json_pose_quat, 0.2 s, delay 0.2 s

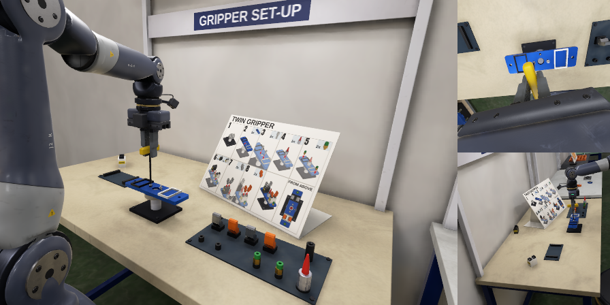R 423 133 178, 0 1 -100, 17 -99 -1, 15. Base. Camera -42 -423 373, 82 51 -26, 54 -84 5
{"arm": {"position": [0.423, 0.133, 0.178], "rotation": [0.004, -0.996, -0.084, -0.001], "gripper": 0.015}, "base": [0.000, 0.000, 0.000]}

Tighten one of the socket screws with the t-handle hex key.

{"arm": {"rotation": [0.004, -0.864, -0.503, -0.002], "gripper": 0.000}}
